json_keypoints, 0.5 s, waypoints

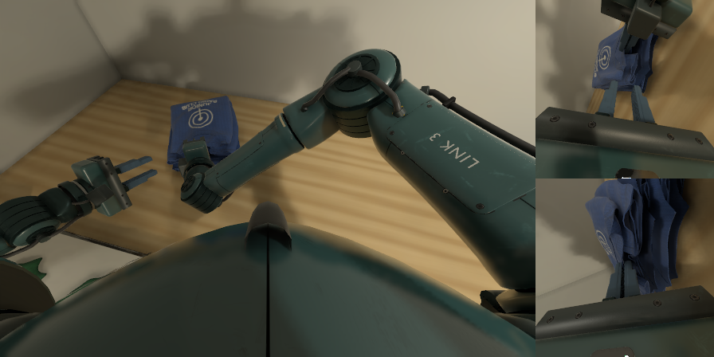R 486 183 89, 89 30 -33, -33 -7 -94, 2. L 403 284 108, 81 -46 -36, -45 -9 -89, 24. Base. Head 0 54. Camera 102 0 482, 58 0 -81, 0 -100 0
{"right": {"points": [379.1, 147.7, 129.2, 490.1, 184.3, 99.8, 482.8, 182.7, 78.7]}, "left": {"points": [306.1, 339.1, 151.1, 393.7, 281.5, 88.7, 413.3, 285.6, 127.8]}, "base": [0.0, 0.0, 0.000], "head": [0.001, 0.950]}

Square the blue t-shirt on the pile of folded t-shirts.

{"right": {"points": [373.3, 146.8, 129.6, 483.9, 183.2, 98.8, 477.3, 181.7, 79.9]}, "base": [0.2, 0.1, 0.000]}
